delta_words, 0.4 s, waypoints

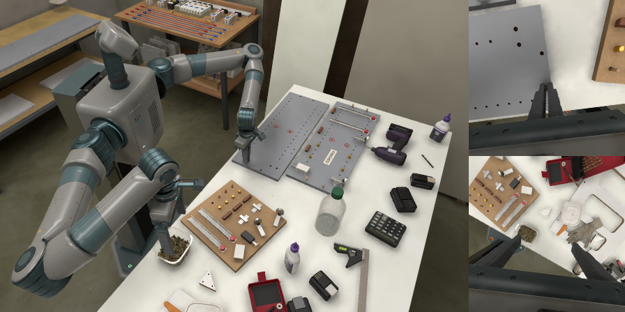R -180 807 508, 0 100 0, -13 0 -99, 122. L 35 1130 1086, 0 100 0, -52 0 -85, 6. Base. Camera 1971, -1 71 70, 100 2 0

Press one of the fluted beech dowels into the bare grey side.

R right 0 tipaway 0 L left 1 down 16 away 1 tipaway 0 close 6 B500501499
